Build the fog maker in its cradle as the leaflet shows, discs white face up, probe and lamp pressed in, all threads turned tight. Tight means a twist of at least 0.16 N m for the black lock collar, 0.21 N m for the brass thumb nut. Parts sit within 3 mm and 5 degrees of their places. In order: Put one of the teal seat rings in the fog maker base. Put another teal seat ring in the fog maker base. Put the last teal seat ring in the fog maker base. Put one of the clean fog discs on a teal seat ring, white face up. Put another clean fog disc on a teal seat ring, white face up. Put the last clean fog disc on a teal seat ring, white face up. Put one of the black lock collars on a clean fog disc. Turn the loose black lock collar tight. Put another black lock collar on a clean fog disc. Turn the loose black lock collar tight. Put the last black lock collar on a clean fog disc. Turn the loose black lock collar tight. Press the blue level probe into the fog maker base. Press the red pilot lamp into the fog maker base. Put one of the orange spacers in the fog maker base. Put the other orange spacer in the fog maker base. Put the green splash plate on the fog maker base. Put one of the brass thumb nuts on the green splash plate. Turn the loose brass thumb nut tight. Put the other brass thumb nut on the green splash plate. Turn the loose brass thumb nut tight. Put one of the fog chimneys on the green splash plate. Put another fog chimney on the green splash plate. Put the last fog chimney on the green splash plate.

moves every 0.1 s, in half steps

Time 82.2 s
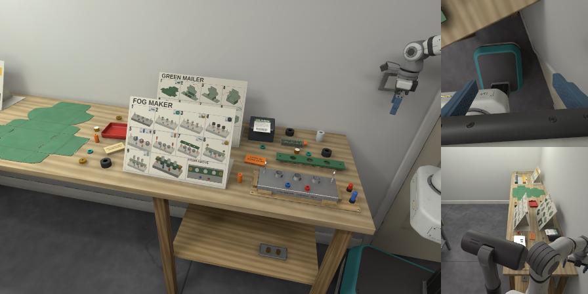C535 R682626511499600500550500587110e722530435

hold
R500496500
R500484500e500484500
R500466500e500466500
R500450500e500454500
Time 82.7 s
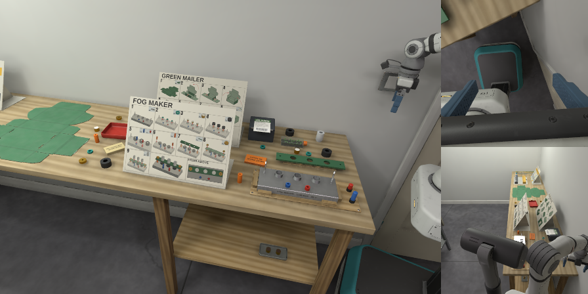C535 R682622511499600500550500587110e722527435

R500446500e501454497
R500446500e501456497
R500454500e500456500
R500456500e500456500
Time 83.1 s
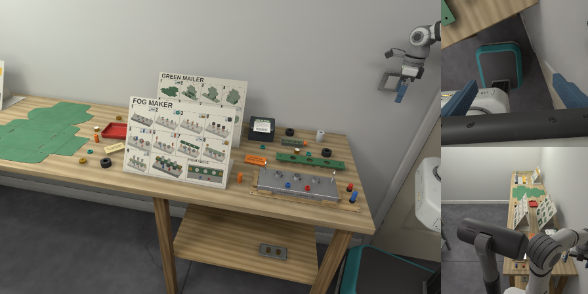C535 R682612511499600500550500587110e722518435

R500458500e500456500
R500456500e500456500
R500458500e498456501
R500466500e498456504
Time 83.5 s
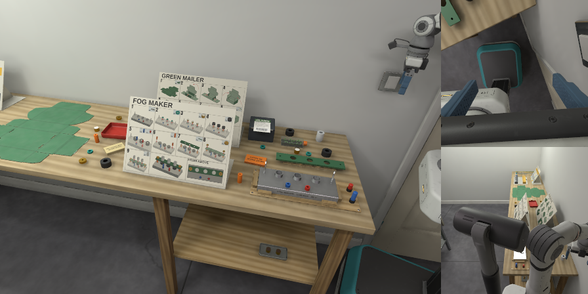C535 R682604511499600500550500587110e722509435

R500482500e496468505
R500494500
hold
hold
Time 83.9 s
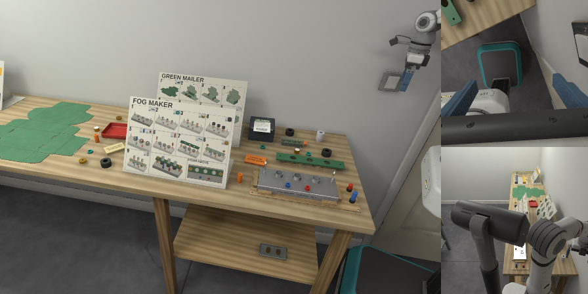C535 R682601511499600500550500587110e722505435

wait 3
B500500504
B500500509
B500500517
B500500527
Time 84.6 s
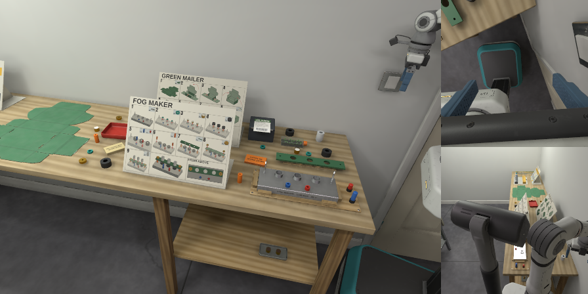C535 R682601511499600500549500587110e722505435

B500500536
B500500545
R499500498 B500500552
B500500560
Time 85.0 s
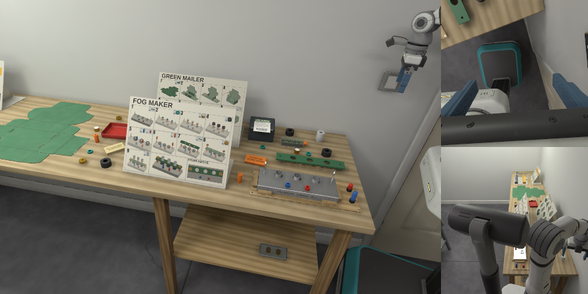C535 R677601507499600500544500590110e722505434

B500500568
B501500577
B501500584
R497500499 B501500591
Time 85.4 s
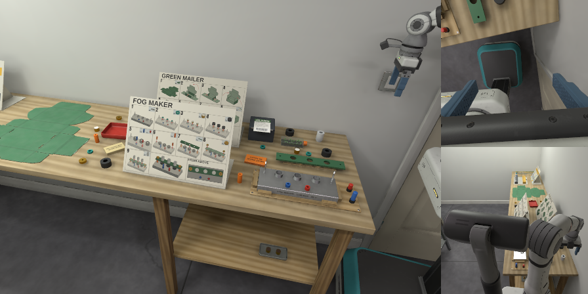C535 R668601499499600500532500595110e721505433

B500499596
B500500602
B500501609
R497500497 B500500614
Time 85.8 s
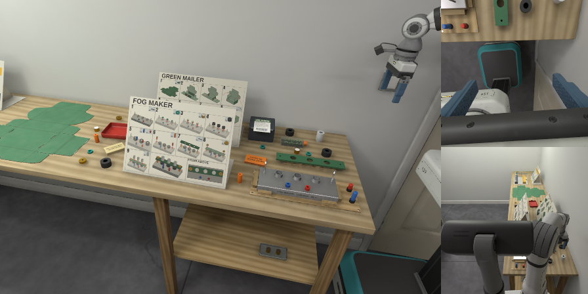C535 R656601486499600500514500599110e721505431

R502500502500498500500 B500500619
B502502620
B501500622
B498497623
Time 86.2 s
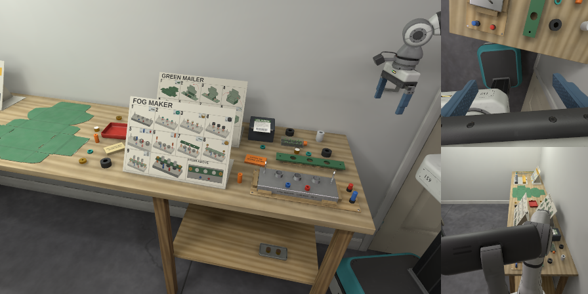C535 R643601462500600501486499599110e722505428

B499501623
B501504623
R493500484 B498499622
B497498623
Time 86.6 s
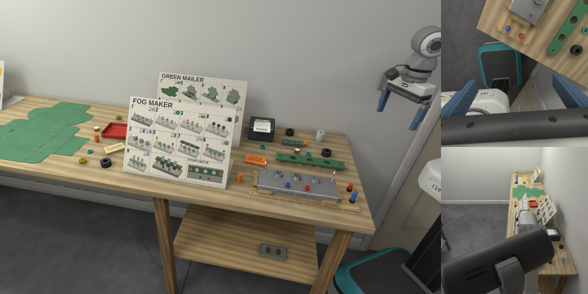C535 R638601438500600501459499591110e724505427

B503505615
B502503614
B499496605
B500500607
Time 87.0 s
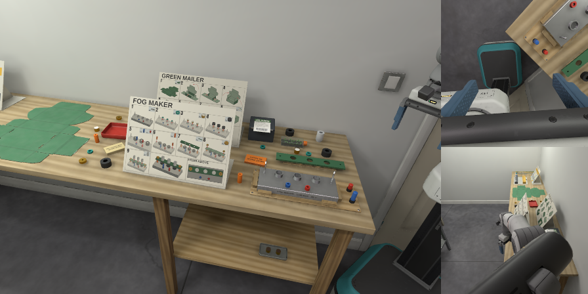C535 R640601414500600500436500577110e725505425

B502505602
B500500597
B499498598
R496498521 B501503592
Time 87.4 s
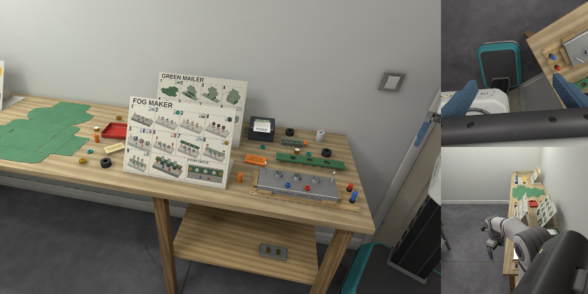C535 R647601395500600499420500560110e727505422

R504502480 B500503591
B497498585
B499501584
B500505577
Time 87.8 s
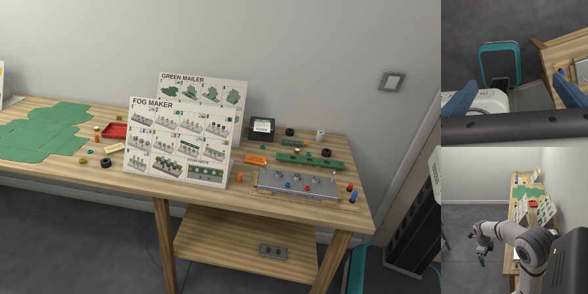C535 R655601380500600499411500545110e730505421

B498501573
B498500571
R492498515 B501504562
B501503557
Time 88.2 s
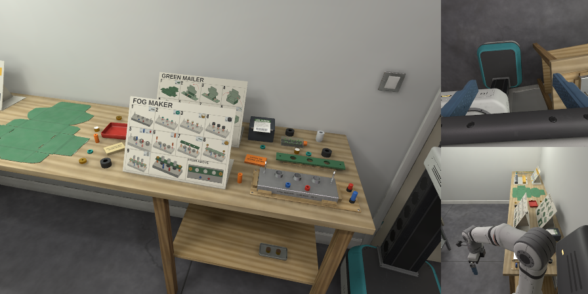C535 R666601366500600499404500528110e732505421

B499501548
B500502544
R501500502500502500500 B500503536
B500502528
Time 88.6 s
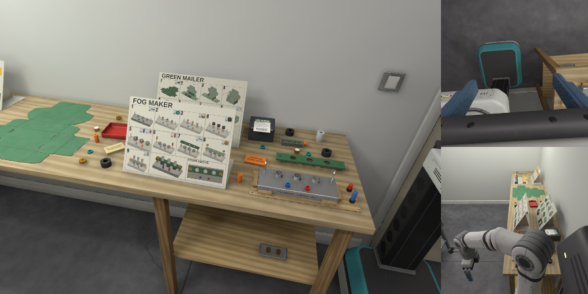C535 R673601359500600500402500520110e732505421

R495500504 B500502521
hold
hold
hold
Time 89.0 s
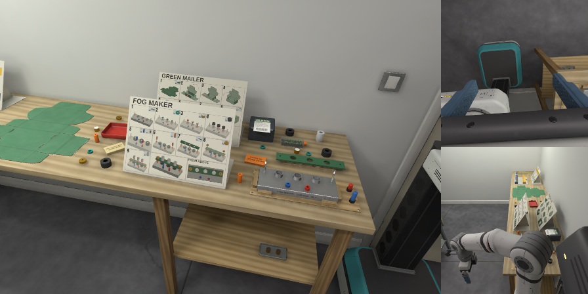C535 R675601357500600500402500517110e732505420

hold
hold
hold
hold
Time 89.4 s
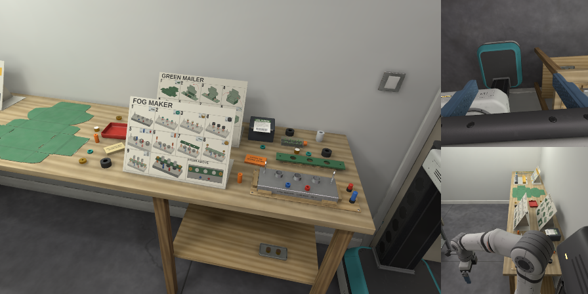C535 R675601358500600500401500517110e733505421

hold
hold
hold
hold
B501500500
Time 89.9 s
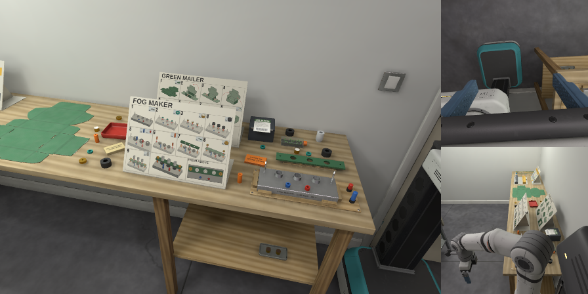C535 R675601358500600500401500517110e733505421

B502500498
B505500496
B507500493
B510500488
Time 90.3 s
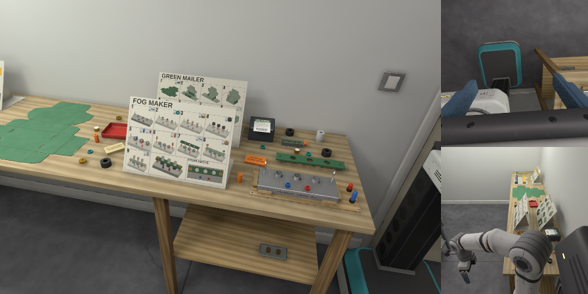C535 R674601356500600500401500517110e732505419

B513500483
B516499477
B518499473
B521499470
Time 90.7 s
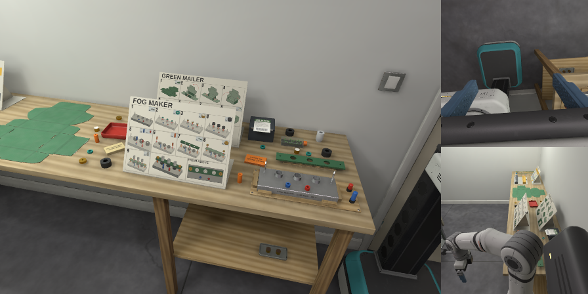C535 R672601351500600500402500519110e731505413

B524499466
B526499462
B528498458
R499500503 B531498454
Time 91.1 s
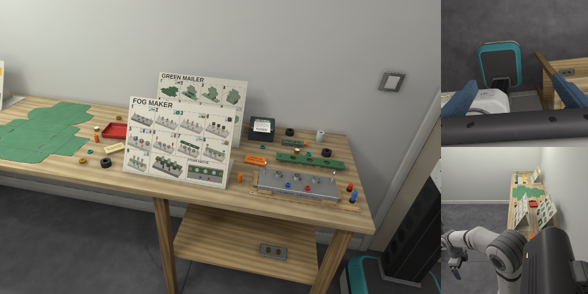C535 R666601344500600500403500524110e728505403

R498500501 B534497452
B536497450
B538496448
B540496447
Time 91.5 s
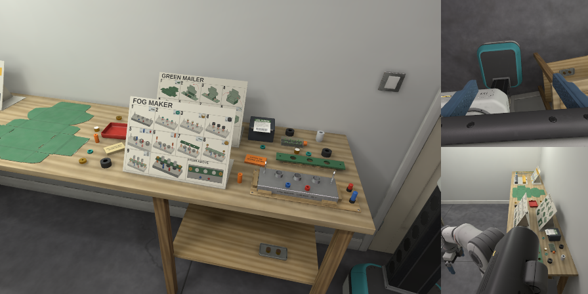C535 R656601337500600500405500532110e723505390

B542495447
B544495446
B547495446
B549494445
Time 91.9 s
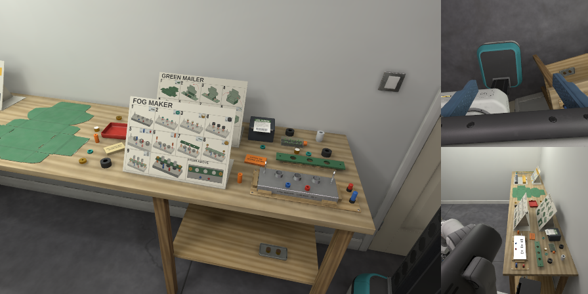C535 R644601330500600500409500541110e715505374

B550494445
B550494445
B552493446
B555492446
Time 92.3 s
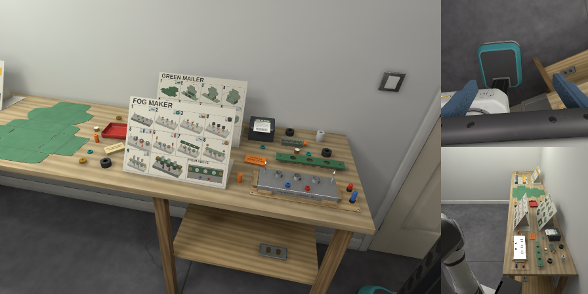C535 R626601321499600500416500554110e703505356

B556493449
B557494450
B558493450
B559492452
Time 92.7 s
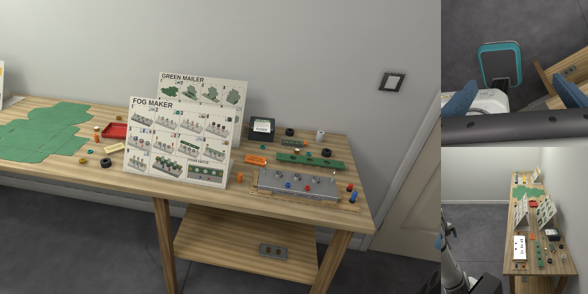C535 R606601315499600500425500566110e688505339

B560493451
B561493450
B563492450
B563492448
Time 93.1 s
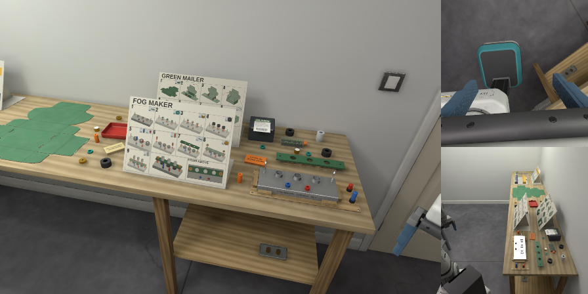C535 R585601310499600500435500576110e669505322

B564493447
B566492448
B567491446
B565493447
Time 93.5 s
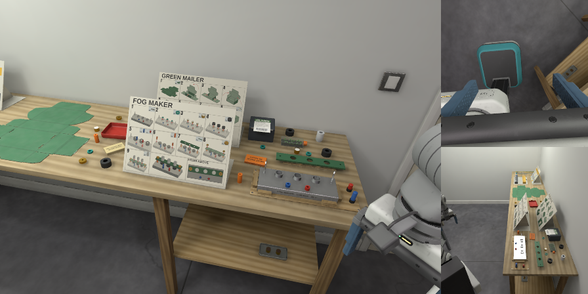C535 R565601309499600500445500584110e647505308

B565493447
B565491450
B565492450
B564493448
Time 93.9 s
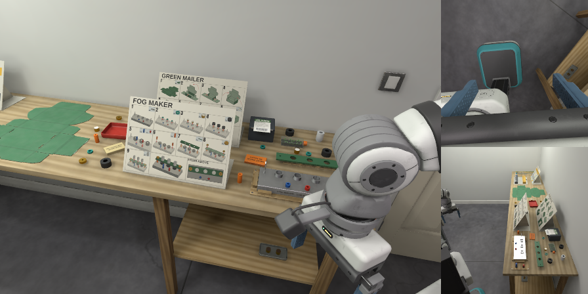C535 R539601311500600500460500592110e623505297

B564491448
B563491447
B561492448
B560491450
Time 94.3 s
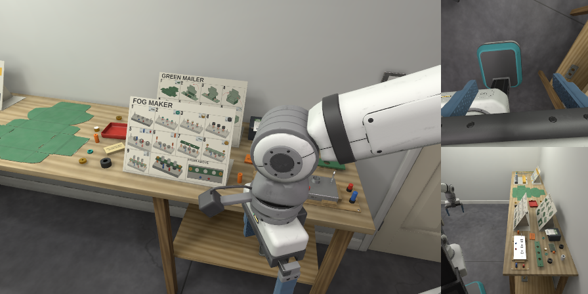C535 R517601316500600500475500597110e599505290

B560490453
B559490452
B556491450
B556489452
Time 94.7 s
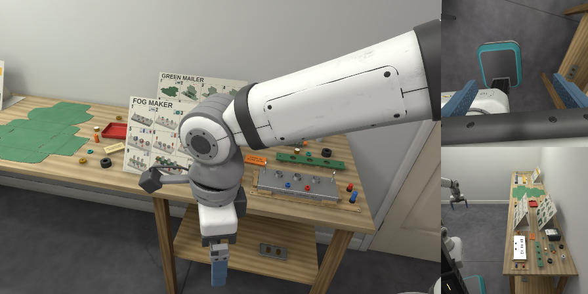C535 R499601322500600500486500599110e574505286

B554489454
B552489454
B551489457
B550488460
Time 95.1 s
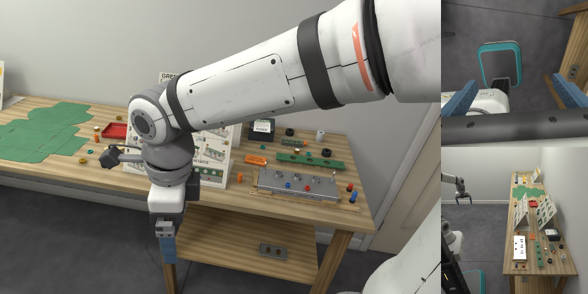C535 R480601332499600500501500600110e551505286

B547488460
B544488462
B543487465
B541487467
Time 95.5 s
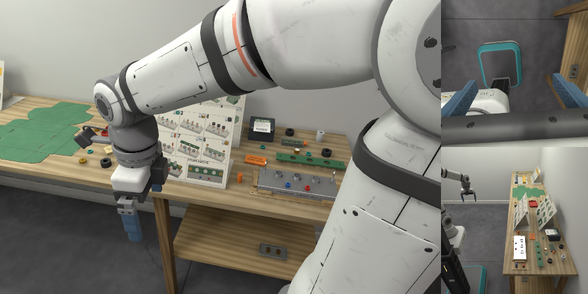C535 R466601343499600500512500599110e531505288

B539487467
B537487469
B536486472
B534486474
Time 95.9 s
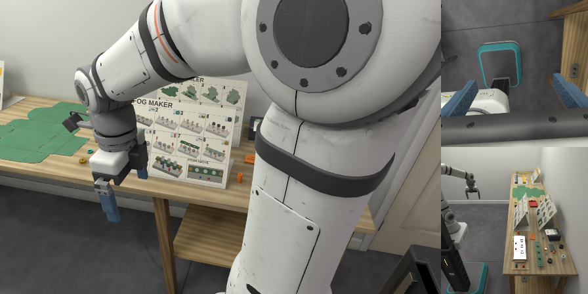C535 R455601353500600500522500598110e515505292

B532487477
B530486479
B528486482
R498502501 B525486484
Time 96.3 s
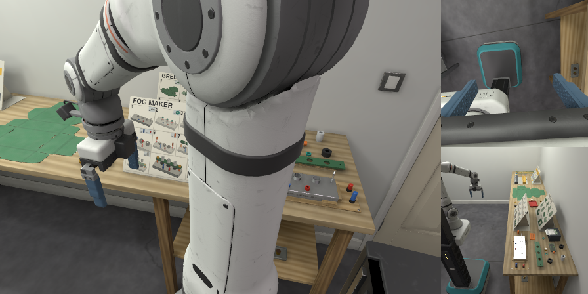C535 R448601361500600500530500596110e503505296

B523486487
B521486492
B518486494
B516486497
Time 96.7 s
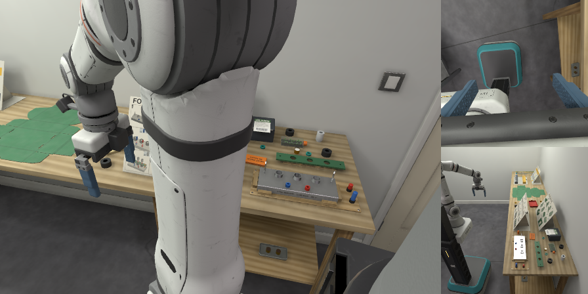C535 R444601367500600500535500594110e495505299

B514486499
B511486500
B508486501
R502498499 B506486501
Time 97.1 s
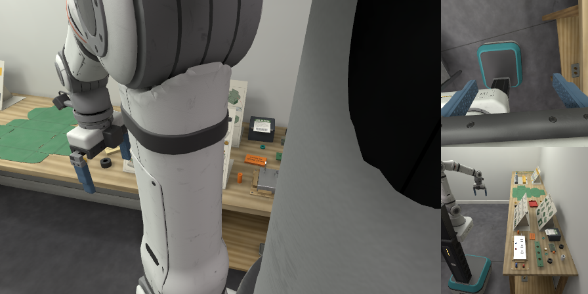C535 R441601369500600500536500593110e491505300

hold
hold
hold
B500500500
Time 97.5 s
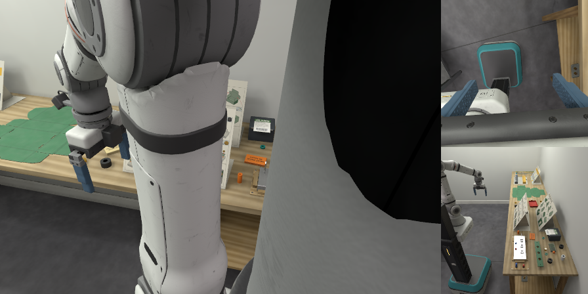C535 R440601369500600500536500593110e491505300

B501500498
B504500493
B508500484
B511500473
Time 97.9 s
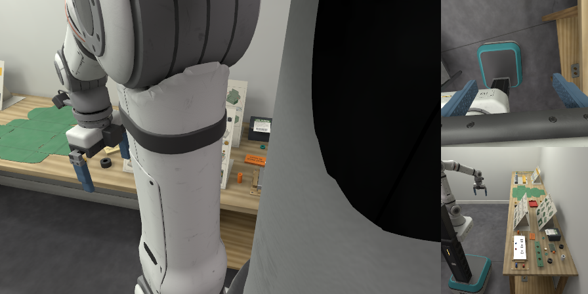C535 R440601370500600500537500593110e490505301

B514500462
B518500452
R501500502 B520499444
B523500437
